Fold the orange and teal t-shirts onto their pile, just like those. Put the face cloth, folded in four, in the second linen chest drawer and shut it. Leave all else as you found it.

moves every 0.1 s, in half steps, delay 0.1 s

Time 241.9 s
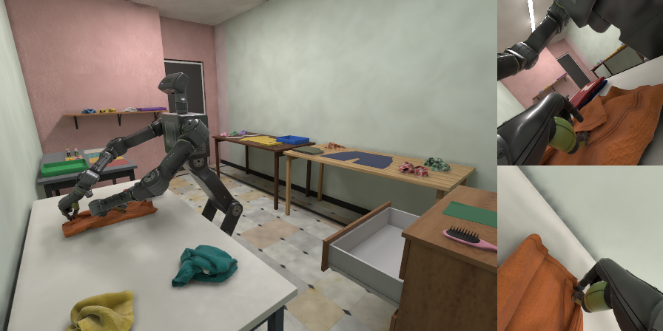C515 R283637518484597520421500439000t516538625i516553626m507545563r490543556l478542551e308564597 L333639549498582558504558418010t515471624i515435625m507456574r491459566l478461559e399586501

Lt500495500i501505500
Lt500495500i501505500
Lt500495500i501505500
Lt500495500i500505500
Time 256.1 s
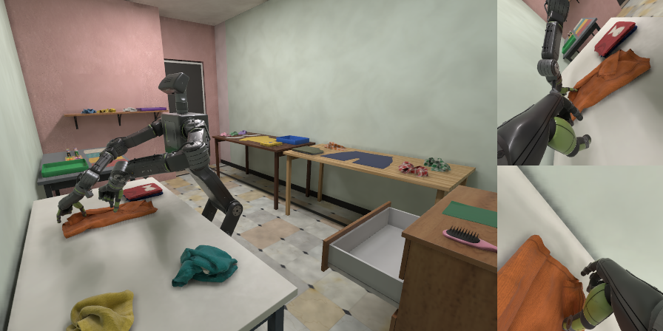C515 R284637517484597521421500439059t515496624i515597625m506543574r490540564l479539559e309565597 L354610490480598495572511432017t515476625i515431625m507456574r490460566l479461560e452549473

R508482494495500496500
R508474494494500495500r500500501
R506472495492500493500
R503472498490500493500
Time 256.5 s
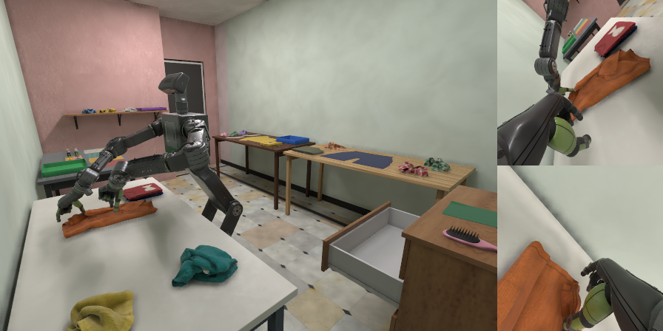C515 R285634515487598518421500439058t515497624i515596625m506544574r490540566l479539560e308564597 L354610490480598495572511432017t515476625i515431625m507456574r490460566l479461560e452549473

R503472498490500493500
R503474500490500493500
R501476502489500491500
R497480512485500489500
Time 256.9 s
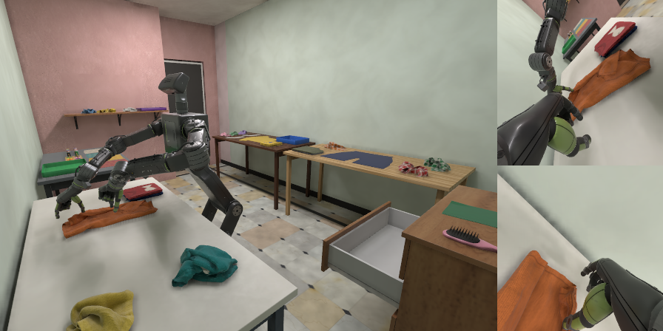C515 R286629514492599511421500439058t515497624i515596625m506544574r490540566l479539560e306562600 L354610490480598495572511432017t515476625i515431625m507456574r490460566l479461560e452549473

R493482528481500487500
R487484549479500485500e467498576
R482484567478500484500
R480486581477500482500
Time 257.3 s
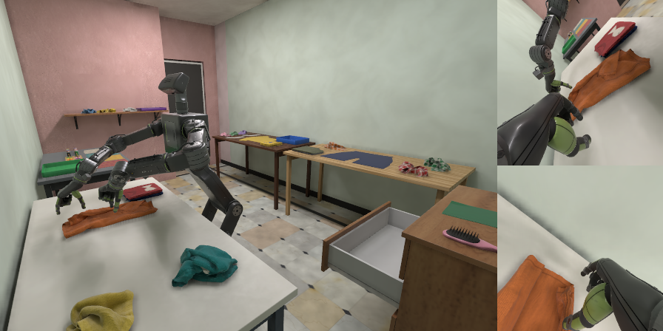C515 R285625519501600498421499439058t515497624i515596625m506544574r490540566l479539560e300562612 L354610490480598495572511432017t515476625i515431625m507456574r490460566l479461560e452549473

R479488587479500481500
R482492580480500483500
R485496571479500485500
R488500558482500486500e502494573
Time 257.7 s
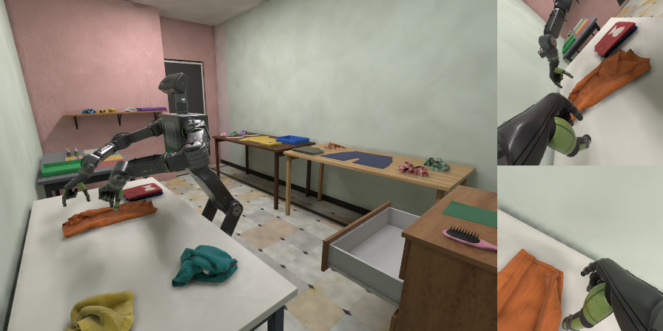C515 R281623534512598484421500439058t515497624i515596625m506544574r490540566l479539560e296562636 L354610490480598495572511431017t515476625i515431625m507456574r490460566l479461560e453549473

R491504546486500488500
R494510536489498491500
R496516532490498493500
R496518528490500493500
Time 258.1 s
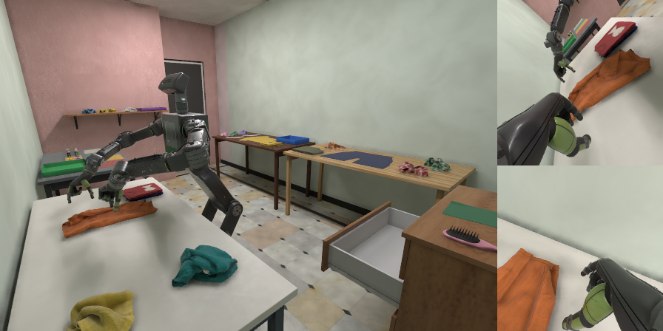C515 R279624545522593471421500439058t515497624i515596625m506544574r490540566l479539560e297562650 L354610490480598495572511432017t515476625i515431625m507456574r490460566l479461560e452549473

R498520524491500494500
R497520520492500493500
R499520516492500493500
R500514510
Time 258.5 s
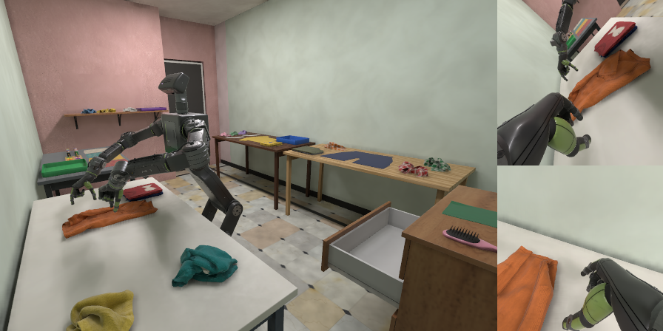C515 R279628550527590465421500439058t515497624i515596625m506544574r490540566l479539560e299563655 L354610490480598495572511432017t515476625i515431625m507456574r490460566l479461560e452549473

hold
hold
hold
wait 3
R503498500
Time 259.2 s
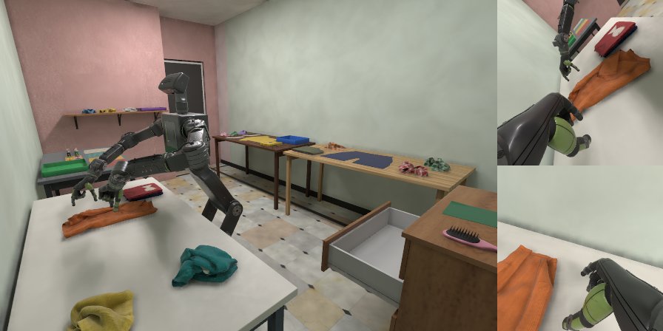C515 R279630551529588463421500439058t515497624i515596625m506544574r490540566l479539560e299564656 L354610490480598495572511432017t515476625i515431625m507456574r490460566l479461560e452549473

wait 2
R503492498501492504500t500502500i500497500
R505484496502484506500t500512500i500487500
R506480495503478508500i500487500
R509480496505474511500t500511500i500488500
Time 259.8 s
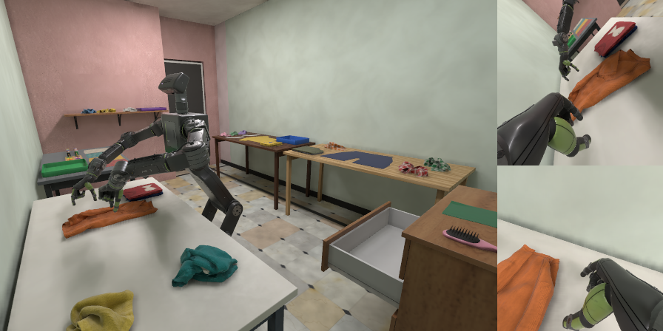C515 R279629550529589465424499434052t515500625i515591625m506544574r490540566l479539560e298563655 L354610490480598495572511432017t515476625i515431625m507456574r490460566l479461560e452549473

R511478495505472511500t500511500i500488500
R510474493505470511500t500510500i500488500
R510474493507470512500t500510500i500488500e489472481
R512474493507468512500t500509500i500495500
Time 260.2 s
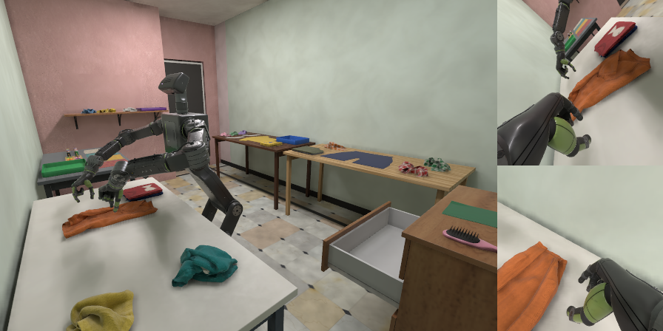C515 R281624549528593474440496420029t515515625i515575625m506544574r490540566l479539560e296558653 L354610490480598495572511432017t515476625i515431625m507456574r490460566l479461560e452549473

R512472493505466514500t500509500i500495500
R511472492505466514500t501507499i501490498m500500499r500500499l500500499
R511472492507466512500t500503500i500497500m501500500r500500501l501500500
R514472492507466512500t501510498i501491498m500500499r500500499l500500499
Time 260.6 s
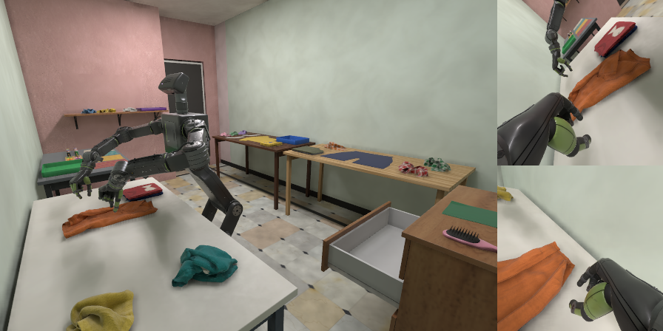C515 R283619548523596485461495408014t515526624i516566625m506544574r490540566l479539560e295553650 L354610490480598495572511432017t515476625i515431625m507456574r490460566l479461560e452549473

R512474493505468514500t501521493i502482493m500500497r500500497l500500498
R511476495505470514500t500499500i499503500m500500501r500500501l500500501
R511476495505472511500t499491502i498511503r500500502l500500501
R511478495505474511500m500500502
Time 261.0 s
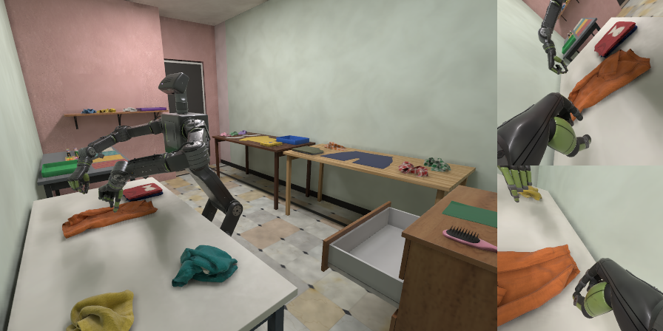C515 R285614546516599494485496401000t516539621i517553621m506544572r490540564l479539558e294551646 L354610490480598495572511432017t515476625i515431625m507456574r490460566l479461560e452549473

R509482496504476509500
R506484498503480508500i500501500
R504490499
R503494500501496502500
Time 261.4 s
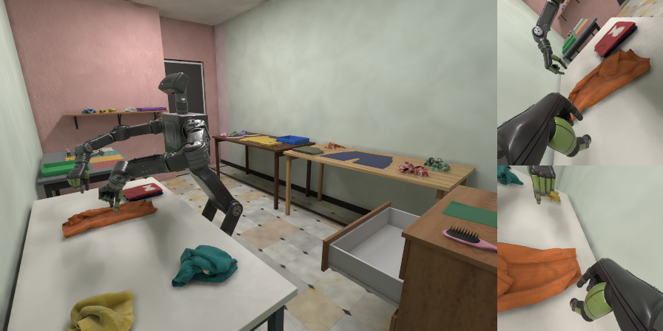C515 R286611545510599499501499400012t515527624i515566625m506544575r490540566l478539560e293550643 L354610490480598495572511432017t515476625i515431625m507456574r490460566l479461560e452549473

hold
hold
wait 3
R501500504
hold
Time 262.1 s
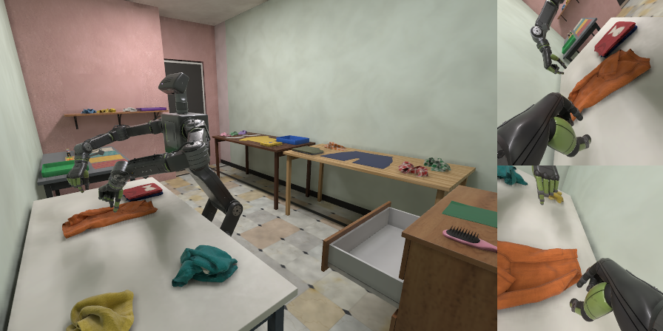C515 R286610545509600500505500400013t515527624i515566625m506544575r490540566l478539560e293550643 L354610490480598495572511432017t515476625i515431625m507456574r490460566l479461560e452549473

hold
hold
B498497500
B493488500
B486475500
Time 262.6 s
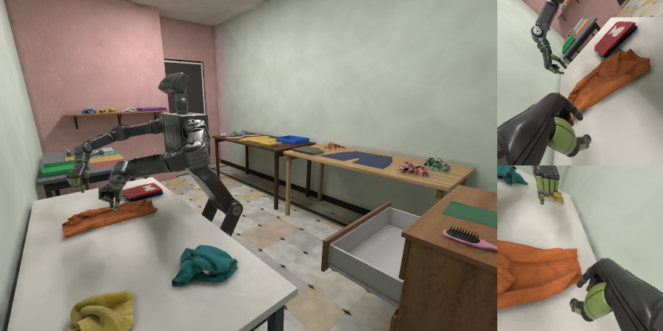C515 R286610545509600500505500400013t515527624i515566625m506544575r490540566l478539560e293550643 L354610490480598495572511432017t515476625i515431625m507456574r490460566l479461560e452549474

R498496511 B479463500
B474455500
B471449500
B470447500
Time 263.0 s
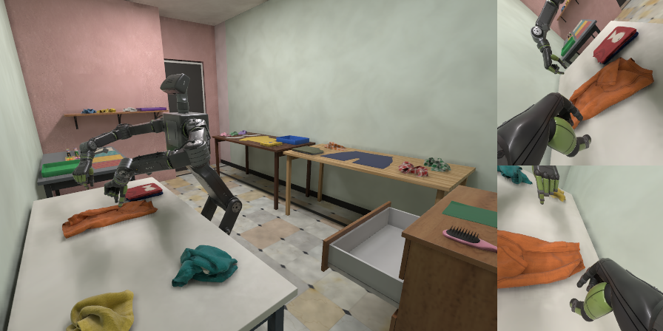C515 R284610562509600500505500400013t515527624i515566625m506544575r490540566l478539560e291550660 L352610507480598495572511432017t515476625i515431625m507456574r490460566l479461560e450549490

B472451500
B476458500
B482467499
B488478499
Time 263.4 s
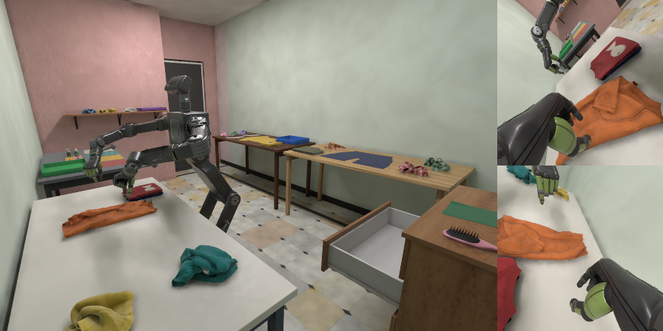C515 R280610587509600500505499400013t515527624i515566625m506544575r490540566l478539560e287550683 L348610532480598494572511432017t515476625i515431625m507456574r490460566l479461560e447549514

hold
hold
hold
hold
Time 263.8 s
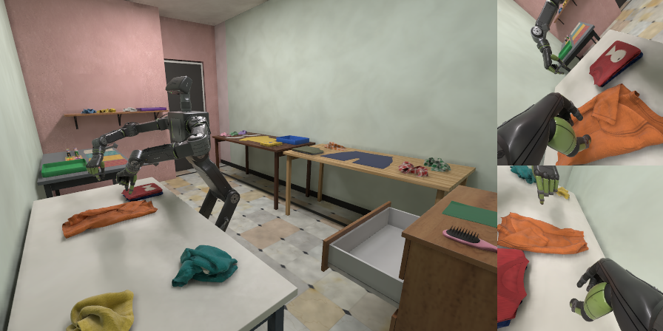C515 R279610593509600500505500400013t515527624i515566625m506544575r490540566l478539560e286550689 L347610538480598495572511431017t515476625i515431625m507456574r490460566l479461560e445549520

L501494509500500500500
hold
hold
hold
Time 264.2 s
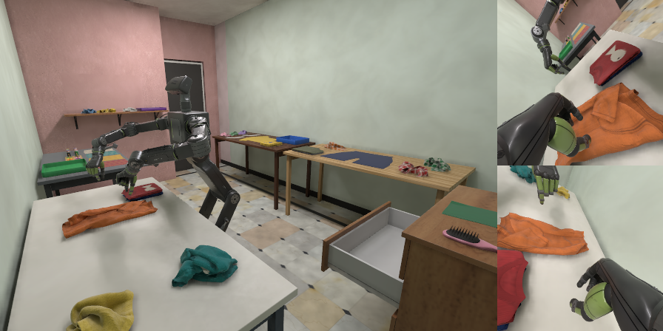C515 R279610592509600500505500400013t515527624i515566625m506544575r490540566l478539560e287550690 L347610537480598495572511432017t515476625i515431625m507456574r490460566l479461560e446549520

hold
hold
R526498496498496504500 L510500503498500501500t500497500i499503500
R550498491496492508500 L518502507495502504500t501491498i501506499m500500499l500500499
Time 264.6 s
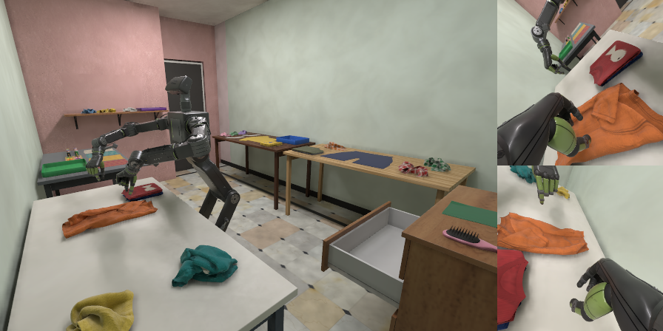C515 R279610592509600500505500400013t515527624i515566625m506544575r490540566l478539560e287550690 L347610537480598495572511432017t515476625i515431625m507456574r490460566l479461560e446549520

R562498487497490510500 L521506509494502502500t500497500i500502500m499500500l501500500
R565500484495488511500 L522508506494502502500t501491498i501507498m500500499r500500499l500500499
R569504482495488511500 L522510506494502505500t500503501i500498501m500500501r500500501l500500501
R570504481495488511500 L522510506494504505500t500494499i500506499m500500499r500500499l500500499
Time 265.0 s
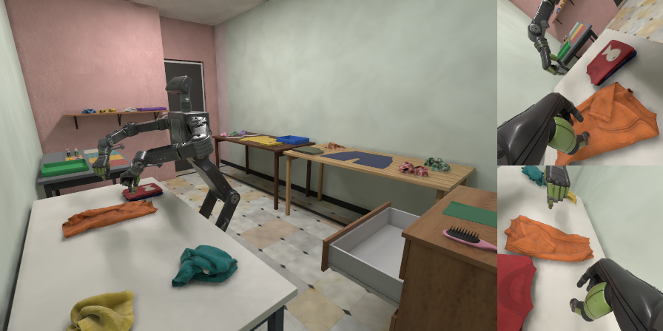C515 R291610589502600498512498401013t515527624i515566625m506544575r490540566l478539560e286550689 L351611538478597492571510430009t515470624i516436624m506456574r490460565l479461559e450549521

R573506481495486514500 L523510508492504503500t499505501i499497501m500500501r500500501l500500501
R574508483495484514500e500502473 L526512508491504504500
R575510485495484514500 L524514509491504504500
R573510484493484515500 L523514508491502504500
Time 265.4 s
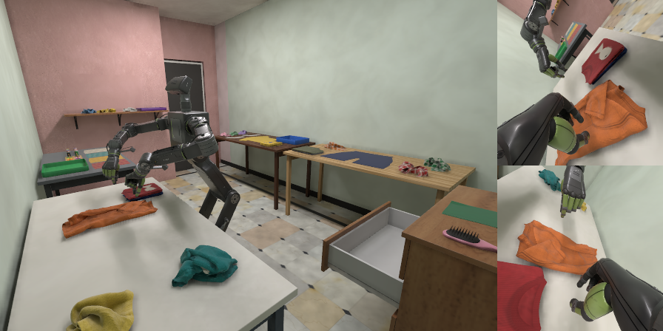C515 R306612585493600494523496403013t515527624i515566625m506544575r490540566l478539560e287551684 L356614539475596487569508428010t515471624i515436625m506456574r490460566l478461560e455548522

R571514485493484515500 L523516511491504504500
R567514486493484515500 L523518511492504506500
R563516488493482515500 L521520512492504506500
R559518489495482516500 L520520510491504504500
